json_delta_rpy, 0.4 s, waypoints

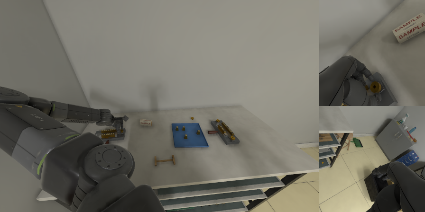R 318 -388 312, 1 0 -100, 100 0 1, 96, tips 15 -12 123, 21 106 124, 4 106 125, -13 107 122, -28 104 102. L 120 654 50, 0 -1 -100, -55 -83 1, 17, tips 15 -25 124, 15 -69 126, 6 -44 74, -10 -40 66, -21 -39 60. Base. Head 56 32. Camera 51 74 576, 47 70 -54, 82 -57 -2

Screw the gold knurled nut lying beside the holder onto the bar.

{"right": {"position": {"x": 0.4, "y": 0.0, "z": -0.3}}, "left": {"position": {"x": 0.3, "y": -0.1, "z": -2.0}, "rotation": {"roll": 0.3, "pitch": 0.2, "yaw": 1.7}, "thumb": {"thumb_x": 0.1, "thumb_y": 0.3, "thumb_z": 0.1}, "index": {"index_x": -0.2, "index_y": 0.3, "index_z": 0.0}, "middle": {"middle_x": -0.1, "middle_y": -0.1, "middle_z": 0.2}, "ring": {"ring_x": 0.0, "ring_y": -0.1, "ring_z": 0.0}, "little": {"little_x": 0.2, "little_y": 0.1, "little_z": 0.0}}, "base": {"forward": 0.1, "left": 0.0, "turn_left": 0.0}}
